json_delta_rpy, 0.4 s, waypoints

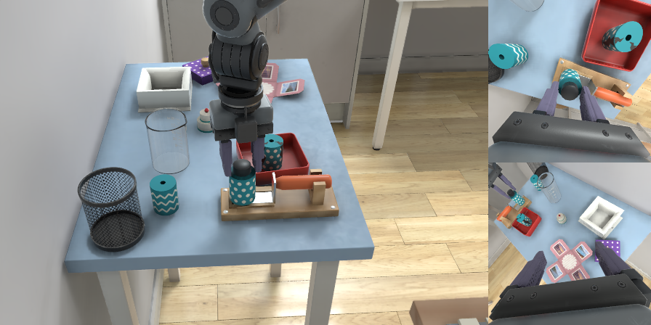R 426 -43 238, 30 51 -80, 77 -63 -12, 94. L 442 427 101, 0 0 -100, -99 -17 0, 42. Base. Camera 467 1075 612, -3 -79 -62, -100 5 -1

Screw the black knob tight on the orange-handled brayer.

{"left": {"position": {"x": -0.7, "y": -0.3, "z": -0.6}, "rotation": {"roll": 0.0, "pitch": 0.0, "yaw": 52.5}}, "base": {"forward": -0.4, "left": 0.2, "turn_left": 0.0}}
